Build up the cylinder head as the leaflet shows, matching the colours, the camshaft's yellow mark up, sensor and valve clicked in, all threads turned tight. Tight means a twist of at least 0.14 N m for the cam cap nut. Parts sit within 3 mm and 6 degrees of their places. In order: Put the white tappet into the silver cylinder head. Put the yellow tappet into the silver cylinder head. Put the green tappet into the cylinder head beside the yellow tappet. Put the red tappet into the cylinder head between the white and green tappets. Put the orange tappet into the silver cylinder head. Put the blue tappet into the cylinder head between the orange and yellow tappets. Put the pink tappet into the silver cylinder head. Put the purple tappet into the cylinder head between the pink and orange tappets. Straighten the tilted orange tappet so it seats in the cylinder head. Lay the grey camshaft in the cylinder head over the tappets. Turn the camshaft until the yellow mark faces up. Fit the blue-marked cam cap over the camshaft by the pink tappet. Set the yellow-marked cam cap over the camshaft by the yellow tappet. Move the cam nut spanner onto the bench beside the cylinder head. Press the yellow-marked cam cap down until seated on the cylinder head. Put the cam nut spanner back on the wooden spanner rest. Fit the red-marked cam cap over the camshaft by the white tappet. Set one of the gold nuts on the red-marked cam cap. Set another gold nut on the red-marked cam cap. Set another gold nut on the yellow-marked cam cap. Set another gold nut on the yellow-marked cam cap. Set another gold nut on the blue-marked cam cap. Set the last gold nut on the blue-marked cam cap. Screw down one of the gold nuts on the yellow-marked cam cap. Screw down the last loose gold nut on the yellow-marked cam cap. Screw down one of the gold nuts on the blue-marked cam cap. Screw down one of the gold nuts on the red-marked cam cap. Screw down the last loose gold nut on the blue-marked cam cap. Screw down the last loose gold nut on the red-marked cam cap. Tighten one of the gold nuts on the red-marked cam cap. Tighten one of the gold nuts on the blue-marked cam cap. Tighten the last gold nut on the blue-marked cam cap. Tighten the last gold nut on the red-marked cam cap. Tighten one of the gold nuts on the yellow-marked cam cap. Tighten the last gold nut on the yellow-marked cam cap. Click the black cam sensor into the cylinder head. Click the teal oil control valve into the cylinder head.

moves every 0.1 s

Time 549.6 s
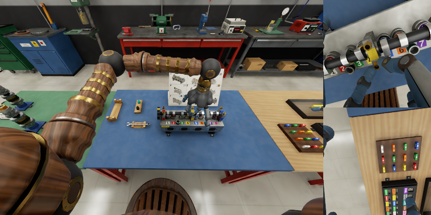C548 R715607313500600500579500561195t500390679i645500658m500610679r354500658e667535220 L549627356500600500591500542010t500515678i616500677m501485678r384500677e445557368 E510548

L498498499500474500500t500502500m500498500
L498498499500465500500t500502500m500498500e501497500
L499499499500458500500m500498500
L499499499500454500500e504494499
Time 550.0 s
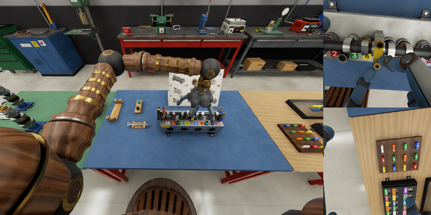C548 R715608313500600500579500561195t500390679i645500658m500610679r354500658e667535220 L549627356500600500559500581014t500517679i616500677m501483678r384500677e445557368 E510548

L499499499500454500500
L499498499500454500500
L499499499500454500500e502496500
L498500499500454500500t500501500i514500493r486500493
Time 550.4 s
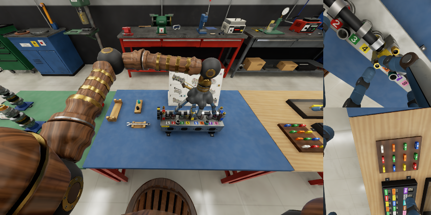C548 R715608313500600500579500561195t500390679i645500658m500610679r354500658e667535220 L549627356500600500493500600015t500517678i616500677m501482678r384500677e445554368 E510548

L499499499501454500500t500502500i517500491m499499500r483500491e504492499
L499500499500454500500i521500487r480500488
L499499499500454500500r486500490e504494499
L498499499500453500500i511500492r488500491
